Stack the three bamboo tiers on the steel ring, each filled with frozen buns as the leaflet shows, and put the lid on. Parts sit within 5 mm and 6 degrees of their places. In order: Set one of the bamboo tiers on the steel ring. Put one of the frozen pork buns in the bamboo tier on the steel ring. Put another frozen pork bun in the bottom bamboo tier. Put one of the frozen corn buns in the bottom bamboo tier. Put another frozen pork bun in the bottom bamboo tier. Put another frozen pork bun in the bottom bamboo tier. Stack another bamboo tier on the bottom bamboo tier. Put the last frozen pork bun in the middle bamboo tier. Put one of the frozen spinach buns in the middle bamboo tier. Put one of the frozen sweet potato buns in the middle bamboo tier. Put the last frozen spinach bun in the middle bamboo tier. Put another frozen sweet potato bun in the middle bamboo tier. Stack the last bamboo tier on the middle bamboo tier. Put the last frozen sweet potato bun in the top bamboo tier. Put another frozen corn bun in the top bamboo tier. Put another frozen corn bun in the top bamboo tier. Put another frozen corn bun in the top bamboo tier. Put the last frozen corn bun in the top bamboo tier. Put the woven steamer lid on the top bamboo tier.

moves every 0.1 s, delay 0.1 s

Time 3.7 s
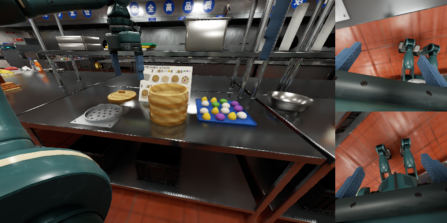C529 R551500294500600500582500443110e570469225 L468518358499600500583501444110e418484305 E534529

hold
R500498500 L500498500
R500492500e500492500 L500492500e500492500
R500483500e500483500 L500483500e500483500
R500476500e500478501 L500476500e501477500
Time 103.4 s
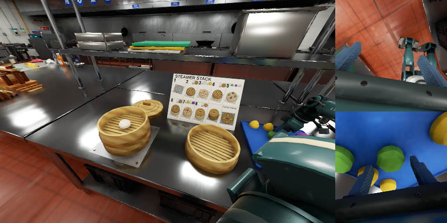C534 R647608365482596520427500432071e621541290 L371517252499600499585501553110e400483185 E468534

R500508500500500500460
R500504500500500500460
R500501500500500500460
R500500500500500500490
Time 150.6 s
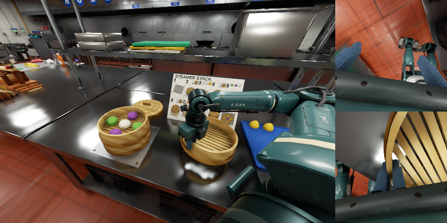C534 R525594332499600499582502557007e598536324 L371517252499600499585501553110e400483185 E468534

R458463504501496499500
R455468505501496500500
R452472506501496500500
R450477506501496500500e447483517
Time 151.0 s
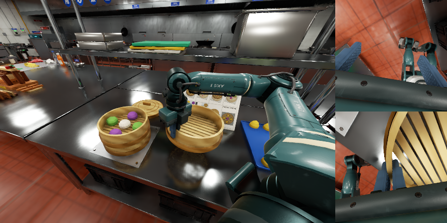C534 R506577334499600499578501562007e581530335 L371517252499600499585501553110e400483185 E468534

R449481506501495499500e447483513
R448487506501495500500e447487509
R446492506501495500500e446492506
R446497507501496500500e446494502
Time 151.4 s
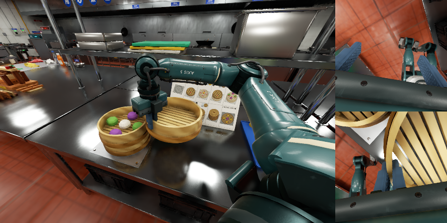C534 R487570336500600499574501567007e559524341 L371517252499600499585501553110e400483185 E468534

R445500507501496500500
R446501508502497500500
R446502508502497500500
R446502508501496500500
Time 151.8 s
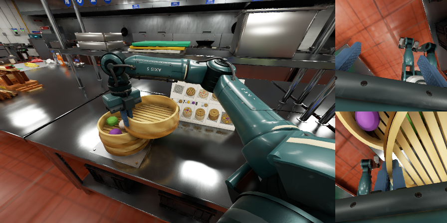C534 R461569339500600498570501572007e536523341 L371517252499600499585501553110e400483185 E468534

R446502508501496500500
R451501507502497500500
R459501506502497500500
R470501505
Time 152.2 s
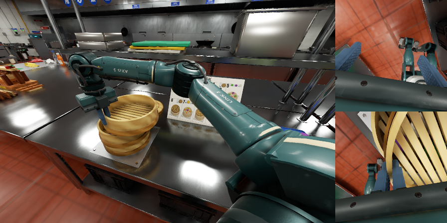C534 R439570342500600498566502575007e514524334 L371517252499600499585501553110e400483185 E468534

R480501505
R490500503
R497499502501499499500
R501499501
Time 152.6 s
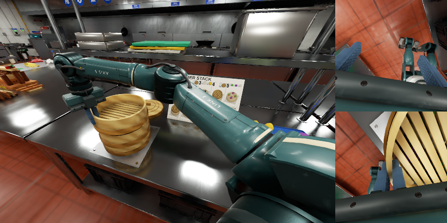C534 R430570343499600499564502577007e503524328 L371517252499600499585501553110e400483185 E468534

hold
R501501500502500499500
R501506501
R501511501502500498500
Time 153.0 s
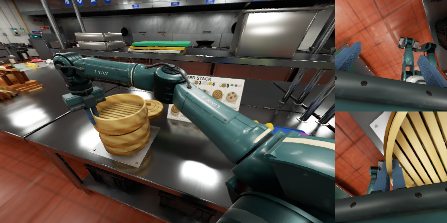C534 R430570343500600499564501577007e503524328 L371517252499600499585501553110e400483185 E468534

R501511502502501498500
R500508501
R500506500
R500505500501500499500
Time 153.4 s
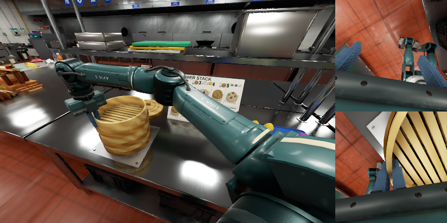C534 R430575344501600501564499577007e503526328 L371517252499600499585501553110e400483185 E468534

R501503500
hold
hold
hold
R500501500500500500519
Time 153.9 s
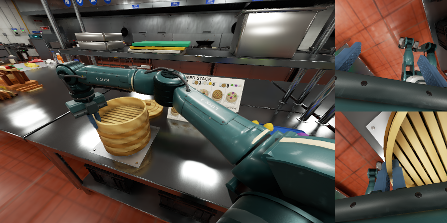C534 R430576344501600501564499577007e503527328 L371517252499600499585501553110e400483185 E468534

hold
hold
hold
hold
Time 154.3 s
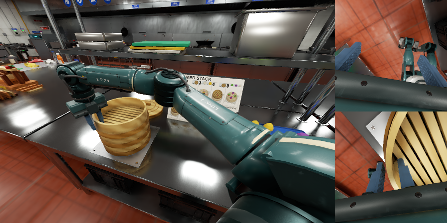C534 R430576344501600500564499577025e503527329 L371517252499600499585501553110e400483185 E468534

hold
R500489500
R502477500500500500539
R509468500500501500500
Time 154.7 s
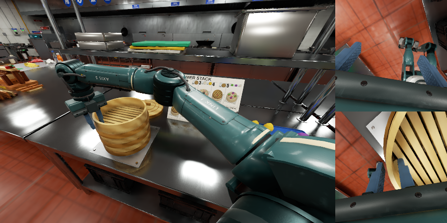C534 R430573344501600501564499577026e502526328 L371517252499600499585501553110e400483185 E468534

R520467502501503500500
R536478504502508501500
R549491504502512501500
R556499505502513502500
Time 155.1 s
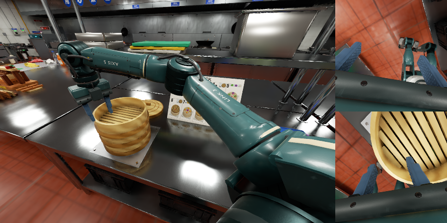C534 R441563345501600503570498571061e511520332 L371517252499600499585501553110e400483185 E468534

R557500504502513502500e560498519
R557500504501513501500e559498513
R557501504501513501500e557498507
R558501505502513501500e559501503
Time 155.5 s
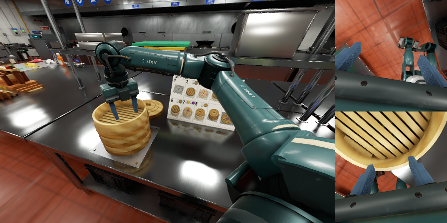C534 R464563346498600506582498557065e536519340 L371517252499600499585501553110e400483185 E468534

R557501505502512501500
R558501505501512501500
R557503505501512501500
R557504505501511501500
